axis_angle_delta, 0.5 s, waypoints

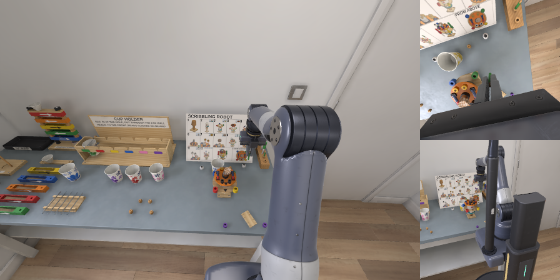R 578 -9 983, 0 -1 -100, 1 -100 1, 6. Base. Camera 26 157 1528, 76 3 -65, 5 -100 0

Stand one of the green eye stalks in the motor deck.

position: -8.8 10.4 2.7; rotation: 0.69 0.73 -0.02 0.3; gripper: 0.0
base: 0.0 0.0 0.0
